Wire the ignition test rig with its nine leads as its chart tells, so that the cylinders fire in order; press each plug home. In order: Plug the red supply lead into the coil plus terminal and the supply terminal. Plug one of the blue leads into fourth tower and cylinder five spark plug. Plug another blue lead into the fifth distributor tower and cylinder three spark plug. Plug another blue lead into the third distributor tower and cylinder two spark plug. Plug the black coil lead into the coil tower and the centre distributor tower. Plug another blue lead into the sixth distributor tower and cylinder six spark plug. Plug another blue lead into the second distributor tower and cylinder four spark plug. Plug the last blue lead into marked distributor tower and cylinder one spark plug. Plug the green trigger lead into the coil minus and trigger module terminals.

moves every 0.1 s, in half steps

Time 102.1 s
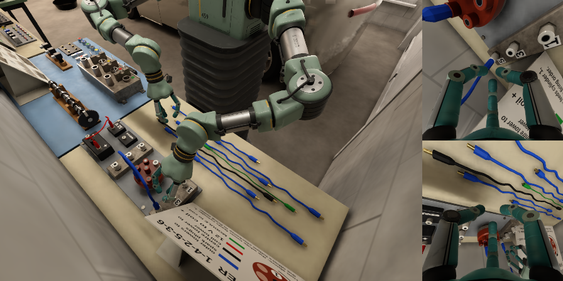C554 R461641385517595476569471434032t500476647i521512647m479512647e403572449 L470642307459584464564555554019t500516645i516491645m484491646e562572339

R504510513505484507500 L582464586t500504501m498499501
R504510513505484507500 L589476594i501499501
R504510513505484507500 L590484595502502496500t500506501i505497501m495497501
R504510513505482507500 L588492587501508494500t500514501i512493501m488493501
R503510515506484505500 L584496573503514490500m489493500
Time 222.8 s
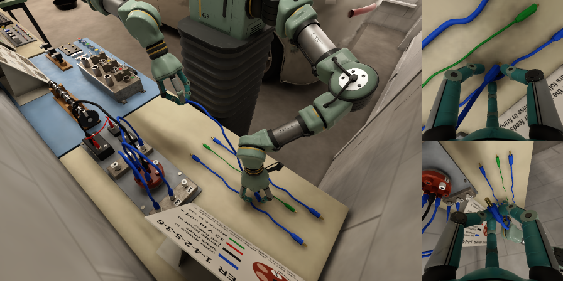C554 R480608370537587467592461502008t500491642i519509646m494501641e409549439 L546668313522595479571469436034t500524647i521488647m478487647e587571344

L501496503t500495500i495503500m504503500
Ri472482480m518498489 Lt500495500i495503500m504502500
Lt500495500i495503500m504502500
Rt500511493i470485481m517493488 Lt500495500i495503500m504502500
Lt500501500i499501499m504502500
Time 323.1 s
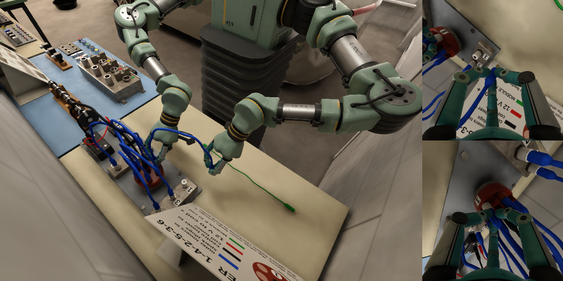C554 R456646338464583459445445437011t500490643i510508646m486511645e440569415 L505639326458589481580546537011t500513645i510494646m488492646e596568324

Lt499483490i471511479
R503502504 Lt499482490
R502508505 Lt499482490
R502510505t500511495i484490491m516490492 Lt499482490
Rt500499500i499500500m501500500 Lt499482490
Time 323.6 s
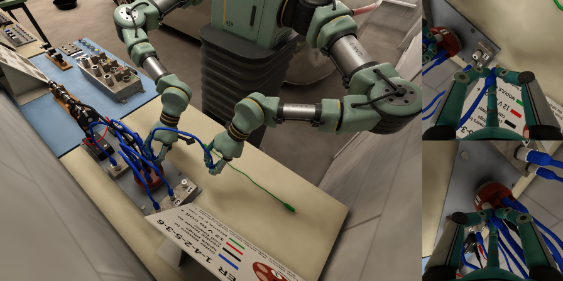C554 R456646338464583458445445437011t500490644i510508646m486510645e440569415 L505639326458589481580546537011t500513645i510494646m488492646e596568324

R503500506t500498500i501500500m499500500 Lt499482490
R506484510e498482499 Lt499482490
R512464515i500499499 Lt499482490
R520448526 Lt499482490
R529440540 Lt499482490
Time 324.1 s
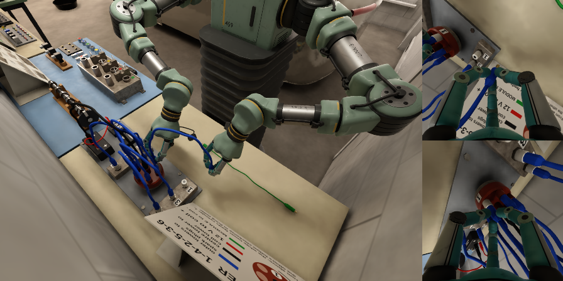C554 R458642341464584459445445437015t500488644i512509646m483511646e439565416 L505639326458589481581546537011t500513645i510494646m488492646e596568324

R537440555500496500500t500499500 Lt499482490
R534448565503492499500t500497501i503501500m501499500 L491494513497492501500t499482489
R528460576504484497500t500495502m501499501 L471490525496480503500t499482489
R514474584505476498500i504500501m500499501 L451488533494470503500t499482489
R500484590506466497500t500497502 L440488532493466505500t499482490
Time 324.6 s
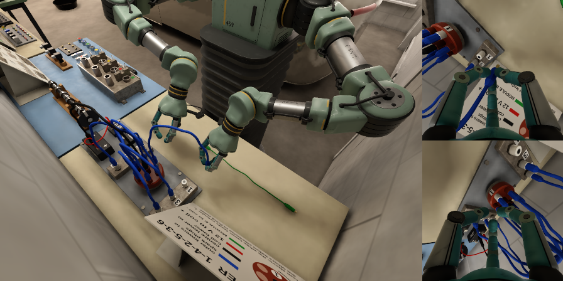C554 R464633355469585457451447431019t500483646i515509646m485510646e433556421 L500638329459588474575548545011t500513645i510494646m487492646e591569323

R488492591508460497500t500498501 L437496521493470505500t499483490
R479496591509456496500 L438506506495476504500t498483490
R478498590509454496500 L441514487496484503500t498483490
R475500591509454496500 L446522474t498483490
R482500574506462497500 L450524470499496502500t498483490
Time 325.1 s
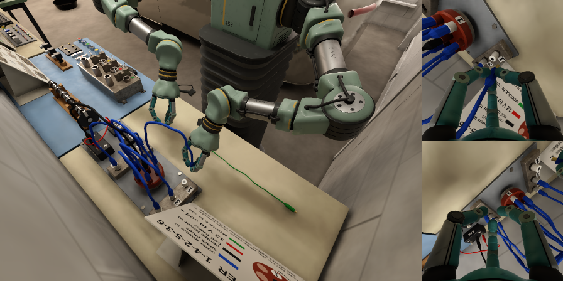C554 R460633373486588455474453416020t500482646i516509647m484509646e419555439 L488641328462586466567551554011t500513645i510494646m487492646e575572324

R488500548504476497500 L458526469499498502500t498483490
L467524473t498483490
R501498507 L475524478t498483490
L484516487t498483490
L492508494t498483490
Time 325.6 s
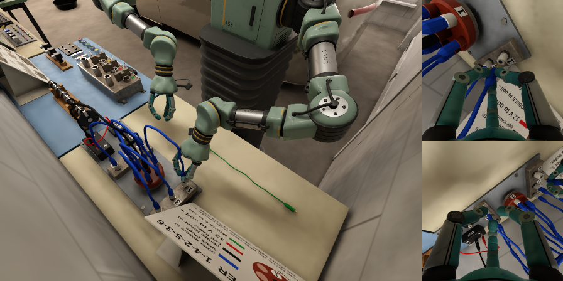C554 R459633377490589455480454414020t500482646i516509647m484509646e415555446 L481646323461586466567551554011t500513645i510494646m487492646e570576325

Lt498483490
Lt498483490
Lt498483490
Lt498483490
Lt498483490
Lt498483490
R502498501 Lt498483490
Lt498483490
Lt498483490
Lt498483490
Lt498483490
Lt498483490
Lt498483490
L501498503501500498500t498483490
L503502504503500495500t498483490
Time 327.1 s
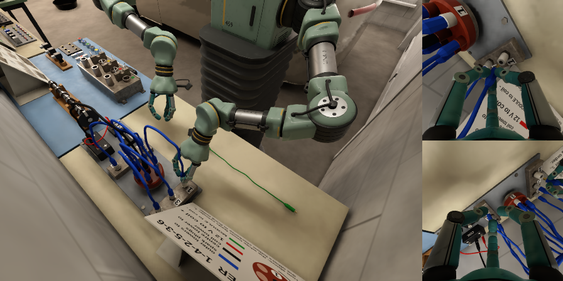C554 R459633377490589455480454414020t500482646i516509647m484509646e416555446 L481646323461586466567551554011t500513645i510494646m487492646e569577325

L503504504507500490500t498483490e482486500
L503506504t498483490
L501506503t498483490
L501508503t498483490
L501510503t498483490
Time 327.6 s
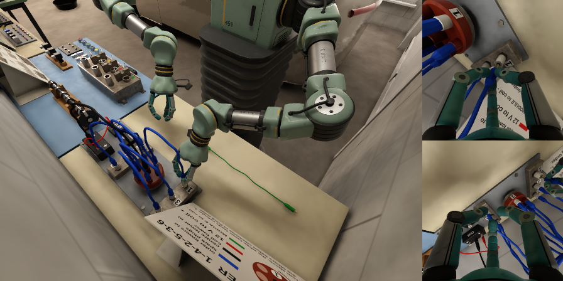C554 R459633377490589455480454414020t500482646i516509647m484509646e416555446 L481648323465588469569547556011t500513645i510494646m487492646e567575325

L502512501t498483490
L502512501t498483490
Lt498483490
Lt498483490
Lt498483490
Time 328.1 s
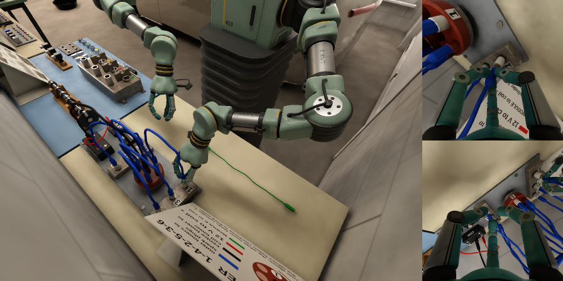C554 R459633377490589455480454414020t500482646i516509647m484509646e416555446 L481650323465588469569547556011t500513645i510493646m487492646e567577325

Lt498483490
Lt498483490
Lt498483490
L503504504t498483490m531515476
L503508504t498482490
L503514504t498482490
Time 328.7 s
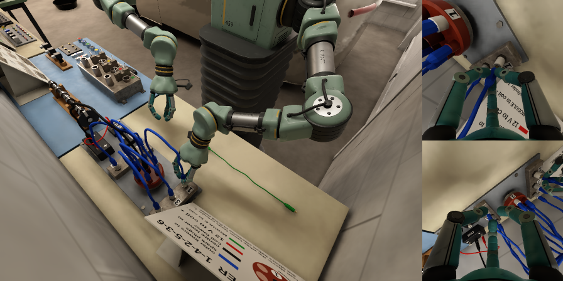C554 R459633377490589455480454414020t500482646i516509647m484509646e416555446 L481650323465588469569547556011t500513645i510493646m488491646e567577325

L504520502t498483490m531516476
L504520502t498483490
L503522504t498483490
L503526504t498483490i471512478
L503530504t498483490
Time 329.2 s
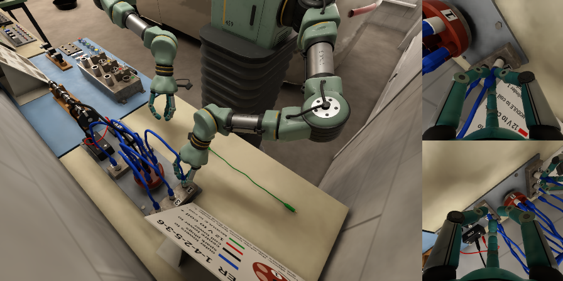C554 R460633377490589455480454414020t500482646i516509647m484509646e416555446 L481652323464588468568548555011t500512645i510493645m488491646e567579326

L504530502t498484491
L505526503t500480488i473518478m529519478
hold
hold
L504516502
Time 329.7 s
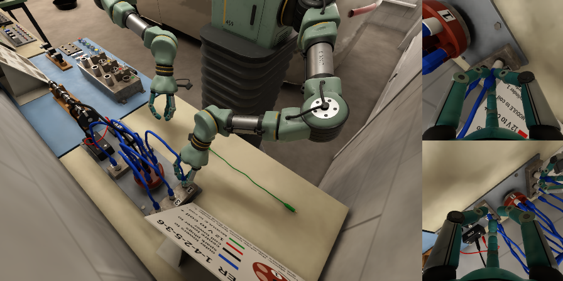C554 R460633377490589455480454414020t500482646i516509647m484509646e416555446 L481653323464588468568548555010t500511644i510492645m487490645e567579326

R501500498502498501500t500495500i504502500m496502500 L504508502
R507502499504494502500t500487500i511507500m489506500 L504498502
R513504500508488502500t500485500i513508500m487507500 L504492502
R520506501510484503500 L503492504
R521506502512482504500e513486475
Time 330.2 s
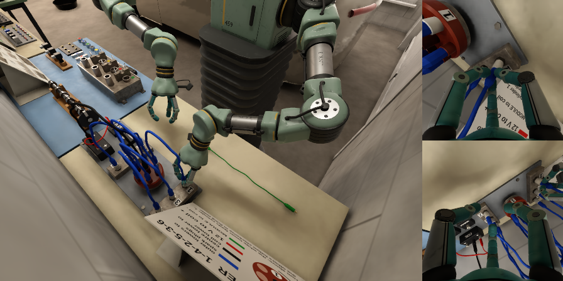C554 R461634377492590458487457411049t500467646i528516647m472516646e416555444 L481653323465588469569547556010t500512645i510494645m487492646e567578326

R522506505512482504500e513484475 L503498504
R520506504512482504500e512486477 L503504504t500484491i478512485m523514485
R520506504512482504500 Lt500494497i492505496m508505496
R520506501511482506500 L504502505t500501500i501500500m499500500
R520508501511482506500 L508488506t500502500i502500500m498500500
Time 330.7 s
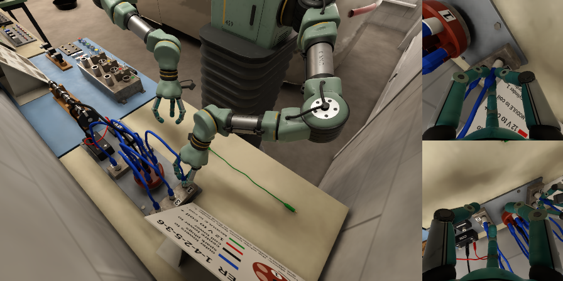C554 R466636377494593465500465406051t500466646i529517647m471517646e419552439 L481653323465588469569547556014t500513645i512492646m485490646e567579326

R521508499510482503500 L514470512t500503500i502499500m498499500
R520508501510482503500 L523452521t500503500i502500499
R521506502512482504500 L533440528m500500499
R520506504512482504500 L546440538498504499500i500500499
R520508504512482504500 L558448540499508497500t500505501i505497501m497499500
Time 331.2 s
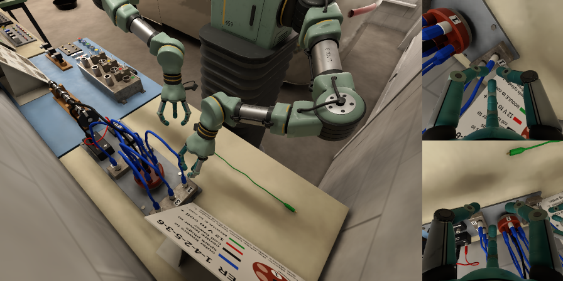C554 R470638377496596472513473405051t500466646i529517647m471517646e423551434 L488643328465588469569547555019t500516645i514492645m484489646e572574324

R519508503512484504500 L566462533498516495500t500507501i506496501m496498500
R520508501512484504500 L570476521499524493500m496499501
R520506501512482504500 L569488507498532490500t500504501e567476497
R520508501512482504500 L568498495498538487500i502499500
R520508501510482503500 L566504485498542487500
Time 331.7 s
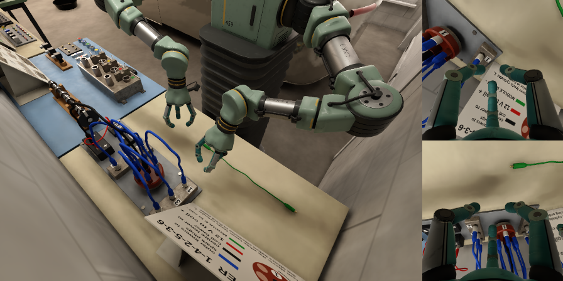C554 R474640377496598480526481405051t500466646i529517647m471517646e427550429 L502640330465590475582543539032t500524647i520488646m480488647e585569323

R519508503510482503500 L565508480496546487500
R520508504510482503500 L565510480496546487500
R519506503512482504500 L563510479497546485500
R519506503512482504500 L564510477497546485500
R519508503512482504500 L564510477497548485500
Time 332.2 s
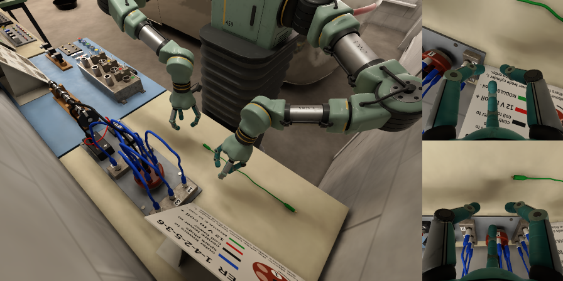C554 R478642378496599487539490408051t500466646i529517647m471517646e431550424 L516643325467593484594534508032t500524647i521488646m479488647e600566325

R519508503512482504500 L563510479496548487500
R520508504512482504500 L563508479498548487500
R519508503512482504500 L563508479498546487500
R519508503510482503500 L564510477496546487500
R519508503510482503500 L563510479496546487500
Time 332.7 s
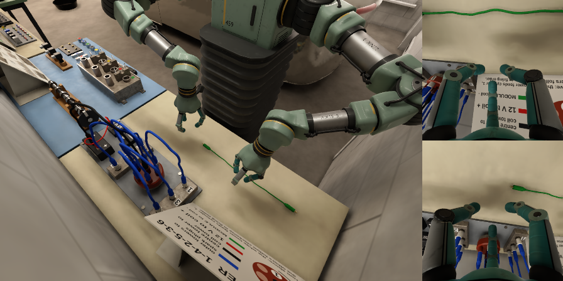C554 R482645378495600495551498414051t500466646i529517647m471517646e436551419 L529645320472596492594525475032t500524647i521488646m479488647e611564328

R519508503512482504500 L563510479497548485500
R520508504511482506500 L563510479497548485500
R521508502511484506500 L563510479496548487500
R520508504510484503500 L563510479496546487500
R519508503510484503500 L563510479496546487500
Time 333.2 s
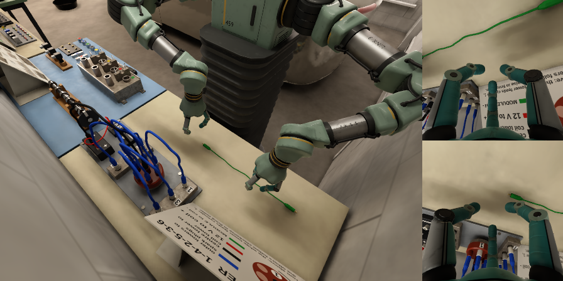C554 R486647378492600502561506421051t500466646i529517647m471517646e441552414 L543648315480598498582516445032t500524647i521488646m479488647e618563330

R520508504510482503500 L563510479497546485500
R520508501510482503500 L563510479497548485500
R521510502510484503500 L563508479496548487500
R521512502510486503500 L563508479496546487500
R523514503509488505500 L562508481496546487500
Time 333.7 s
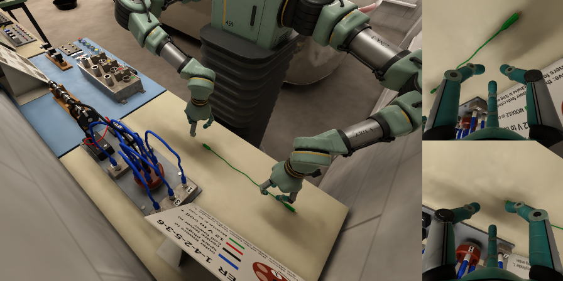C554 R490649378489599508570513429051t500466646i529517647m471517646e447555409 L556651310490600501559507420032t500524647i521488646m479488647e622563333

R525514504507488504500 L562510481496546487500
R527516505505490503500 L563514479496544487500
R527518505 L565520480497538489500
R529522504502494501500 L567530479498528490500
R528520503502496501500 L565536480499520493500
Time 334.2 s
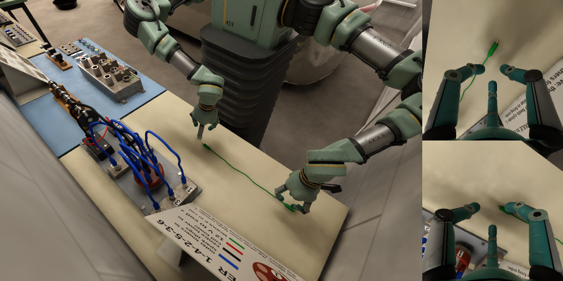C554 R496654378487599511573517434051t500466646i529517647m471517646e453558406 L570656305498600501535501406032t500524647i521488646m479488647e626564335

R520514504 L546530486
R510506503 L523514494498506499500
hold
L501496503
hold
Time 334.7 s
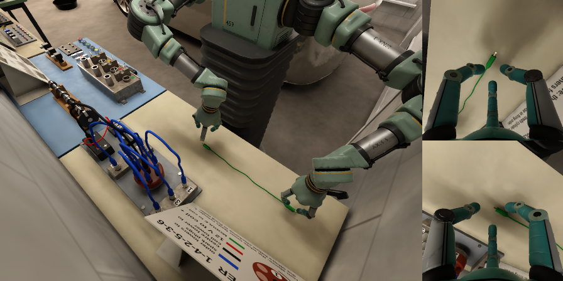C554 R498655378487598511574518435051t500466646i529517647m471517646e455560404 L575659303499600500532500405032t500524647i521488646m479488647e628565336

hold
L500520504498498499500e484506492
L499540506e477514488
L497554505e470518484
L497554505
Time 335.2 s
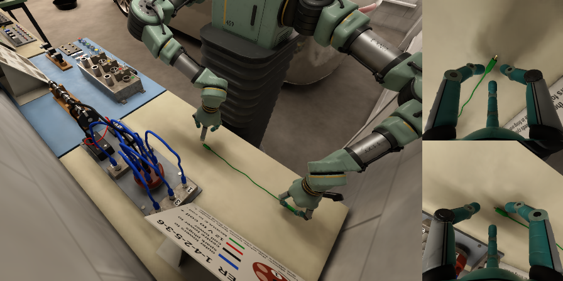C554 R498655378487598511574518435051t500466646i529517647m471517646e455560404 L575666304500600500532500405032t500524647i521488646m479488647e625566335

L498548504500498500500
L500540504
L500526504
L500512504
L500504504
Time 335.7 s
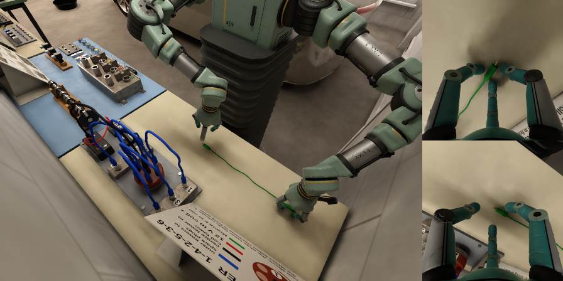C554 R498655378487598511574517435051t500466646i529517647m471517646e455560404 L574672304500600499533500406032t500524647i521488646m480488646e622569333

Lt500496500i497502500m503502500
Lt500495500m504502500
Lt500495500i497502500
Lt500495500i497502500m504503500
Lt500495500i497502500m504503500
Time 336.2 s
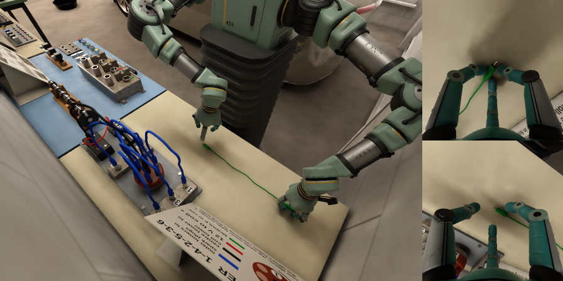C554 R498655378487598511574518435051t500466646i529517647m471517646e455560404 L574672303500600499533499406023t500520647i517490646m484491646e622569333

Lt500494499i497502500m504503500
Lt500494499i496502500m504503500
Lt500495500i499501500m504502500
Lt500495500i500499500m504502500
Lt500493496i490505495m510505495
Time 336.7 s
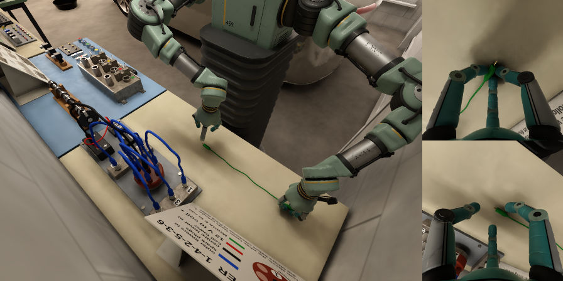C554 R498655378487598511574518435051t500466646i529517647m471517646e455560404 L574672304500600499533499406015t500514647i517491647m488494647e622569333

Lt500485491i478512487m520511487
Lt500480487i470517479m526514480
Lt500482489m522509483
Lt500482489i474516482m520505487
Li474517482m519503488
Li475517482
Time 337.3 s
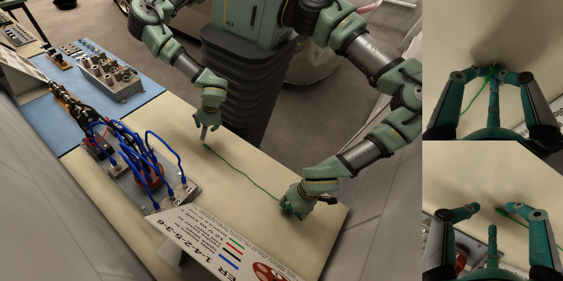C554 R498655378487598511574518435051t500466646i529517647m471517646e455560404 L575672304500600500533500406006t500510644i514491645m494501642e622570333

Li475518481m520503488
hold
Li475519481m520502488
L494480508
L485442515501502503500m520501489
L475406523503502506500
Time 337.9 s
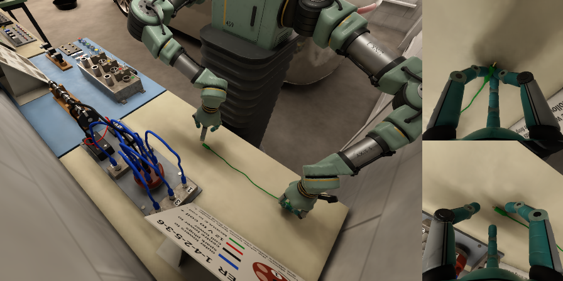C554 R498655378487598512574518435051t500466646i529517647m471517646e455560404 L573668305499600500533500406006t500510644i514491645m494500643e623569334

L464386535506504510500t501483489i475520480m520500488
L454386544510504512500
L449390550512506515500
L444392552514506516500t501483490i475521480m520499489
L443394553514506516500
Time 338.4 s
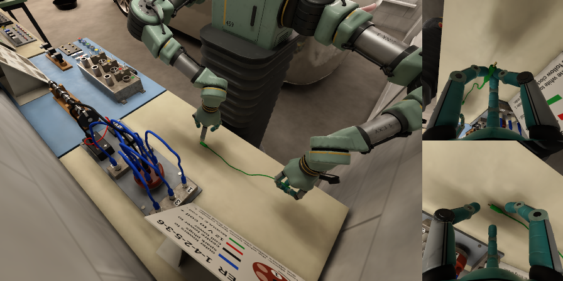C554 R498655378487598511574518435051t500466646i529517647m471517646e455560404 L563645314489599507529510405005t500509644i514492645m494500643e629562337

L441396553514506516500
L443396553514506516500t501483490i475522479m520498490
L442396555515506519500e494474495
L442394555515508519500t500483489i473516481m520509484
L440394554513508518500
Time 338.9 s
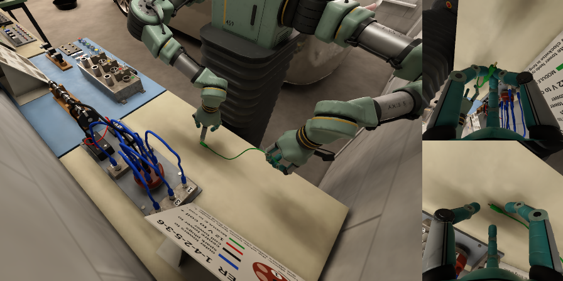C554 R498655378487598511574518435051t500466646i529517647m471517646e455560404 L550623325477596518522523405005t500509644i514491645m494500643e630557337

L440396554514508516500
L440398554514506516500
L440396554516506517500
R499498502 L440396554515506519500i476519481
R496504500 L442394555515506519500
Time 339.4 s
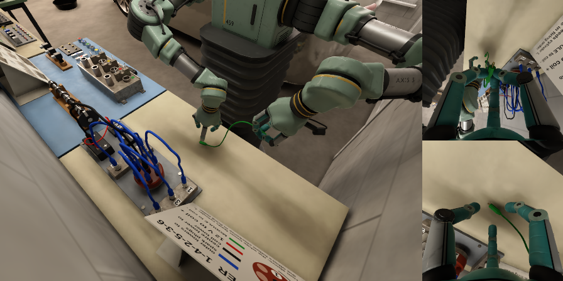C554 R498655378487598511574518435051t500466646i529517647m471517646e455560404 L537602336467590528515535407005t500509644i512490645m493501642e626552335

R494508499 L453414547510506515500
R489512499 L471446530506504510500
R491508500 L488476514
L497492505
R499500502
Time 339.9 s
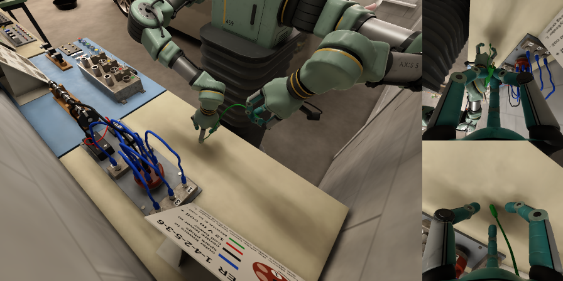C554 R496657378487598512574518435051t500466646i529517647m471517646e455562405 L532593341462587532511539408005t500509644i512490645m493501642e623550333

hold
hold
hold
hold
hold
hold
